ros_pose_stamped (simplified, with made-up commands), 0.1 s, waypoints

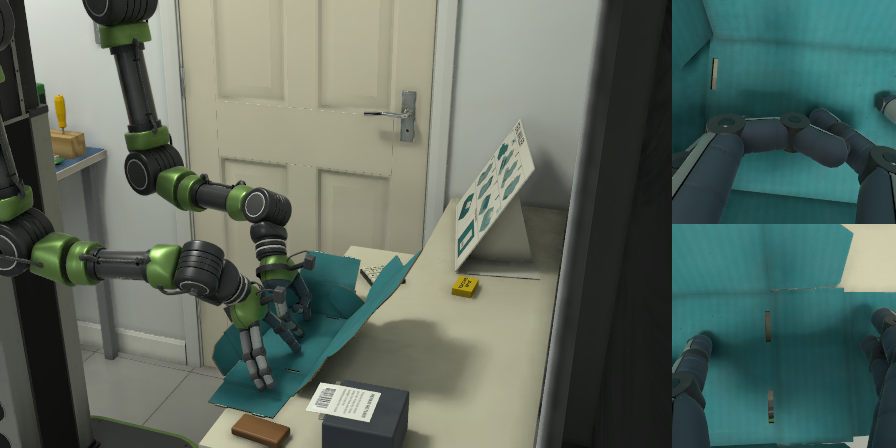R 572 -128 806, 53 -5 -85, 0 -100 6, 123, tips 0 -68 149, 12 74 147, -12 69 148. L 561 24 803, 45 6 -89, -3 -100 -8, 17, tips 0 29 146, 12 22 98, -12 -31 147. Base. Camera 1027 -1196 1563, -29 88 -39, 95 32 1
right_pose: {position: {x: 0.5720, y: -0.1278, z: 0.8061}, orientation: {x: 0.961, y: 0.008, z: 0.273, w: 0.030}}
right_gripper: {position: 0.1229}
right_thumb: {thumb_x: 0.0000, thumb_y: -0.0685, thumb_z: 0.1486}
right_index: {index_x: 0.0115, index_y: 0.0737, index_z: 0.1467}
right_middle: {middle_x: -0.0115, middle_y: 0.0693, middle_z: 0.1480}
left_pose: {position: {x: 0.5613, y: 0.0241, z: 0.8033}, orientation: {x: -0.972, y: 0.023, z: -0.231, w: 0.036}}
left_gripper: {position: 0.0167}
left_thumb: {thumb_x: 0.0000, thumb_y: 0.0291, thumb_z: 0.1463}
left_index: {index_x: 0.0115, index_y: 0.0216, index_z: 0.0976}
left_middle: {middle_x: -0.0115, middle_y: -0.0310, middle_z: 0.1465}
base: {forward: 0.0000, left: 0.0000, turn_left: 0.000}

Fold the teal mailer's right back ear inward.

right_pose: {position: {x: 0.5877, y: -0.2025, z: 0.8642}, orientation: {x: 0.982, y: -0.015, z: 0.180, w: 0.063}}
right_gripper: {position: 0.1261}
right_thumb: {thumb_x: 0.0000, thumb_y: -0.0751, thumb_z: 0.1463}
right_middle: {middle_x: -0.0115, middle_y: 0.0733, middle_z: 0.1470}
left_pose: {position: {x: 0.5620, y: 0.0260, z: 0.7930}, orientation: {x: -0.973, y: 0.024, z: -0.226, w: 0.047}}
left_gripper: {position: 0.0347}
left_thumb: {thumb_x: 0.0000, thumb_y: 0.0468, thumb_z: 0.1452}
left_index: {index_x: 0.0115, index_y: 0.0215, index_z: 0.0969}
left_middle: {middle_x: -0.0115, middle_y: -0.0316, middle_z: 0.1464}
base: {forward: -0.0002, left: 0.0001, turn_left: 0.000}
